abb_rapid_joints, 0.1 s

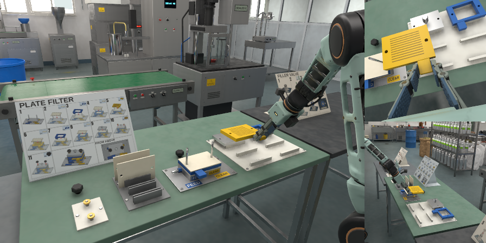R joints -2 17 -46 113 55 39 106, 515 -267 148, 56 -4 -83, -9 -100 -1, 31. Torso joints 301. Base. Camera -54 510 577, 76 -52 -39, -56 -83 2
MoveAbsJ [-1.9,16.9,-46.0,113.0,55.4,38.6,105.7], vmax, fine, tool0;
g_MoveTo 31.1;
Set_torso [301.0];
Set_base [0.0,0.0,0.0];

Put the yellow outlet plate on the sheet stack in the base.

MoveAbsJ [-11.8,11.9,-47.1,116.4,47.8,34.0,117.7], vmax, fine, tool0;
g_MoveTo 0.0;
Set_base [-0.1,-0.1,0.0];
